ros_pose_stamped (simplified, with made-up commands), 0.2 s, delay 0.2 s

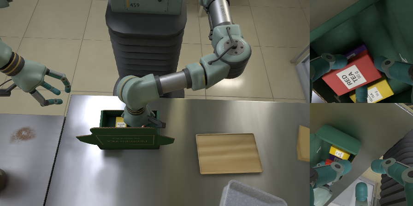R 475 -256 195, 1 42 -91, -100 0 0, 32, tips 0 -24 147, 21 12 147, -21 12 147. L 528 -6 61, 6 1 -100, 100 6 6, 43, tips 0 28 146, 26 -15 146, -26 -15 146. Base. Camera 791 48 789, -45 0 -89, -4 100 2
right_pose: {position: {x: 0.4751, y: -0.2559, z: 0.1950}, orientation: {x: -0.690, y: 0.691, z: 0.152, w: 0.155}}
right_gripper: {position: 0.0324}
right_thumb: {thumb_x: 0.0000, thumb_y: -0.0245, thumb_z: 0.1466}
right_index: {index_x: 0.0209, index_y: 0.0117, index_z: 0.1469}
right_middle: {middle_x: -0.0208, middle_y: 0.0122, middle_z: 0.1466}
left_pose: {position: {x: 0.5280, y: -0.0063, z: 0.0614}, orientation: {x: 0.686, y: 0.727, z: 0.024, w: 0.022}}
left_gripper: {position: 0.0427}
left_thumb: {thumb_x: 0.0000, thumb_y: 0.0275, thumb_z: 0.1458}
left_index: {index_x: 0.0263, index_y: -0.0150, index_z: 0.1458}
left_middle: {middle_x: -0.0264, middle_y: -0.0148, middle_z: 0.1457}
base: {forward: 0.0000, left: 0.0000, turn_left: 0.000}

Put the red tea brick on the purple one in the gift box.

right_pose: {position: {x: 0.4750, y: -0.2561, z: 0.1951}, orientation: {x: -0.690, y: 0.691, z: 0.152, w: 0.155}}
right_thumb: {thumb_x: 0.0000, thumb_y: -0.0244, thumb_z: 0.1466}
right_index: {index_x: 0.0212, index_y: 0.0118, index_z: 0.1470}
right_middle: {middle_x: -0.0205, middle_y: 0.0119, middle_z: 0.1468}
left_pose: {position: {x: 0.5309, y: -0.0061, z: 0.0386}, orientation: {x: 0.686, y: 0.727, z: 0.025, w: 0.022}}
left_gripper: {position: 0.0279}
left_thumb: {thumb_x: 0.0000, thumb_y: 0.0198, thumb_z: 0.1433}
left_index: {index_x: 0.0121, index_y: -0.0088, index_z: 0.1408}
left_middle: {middle_x: -0.0125, middle_y: -0.0093, middle_z: 0.1407}
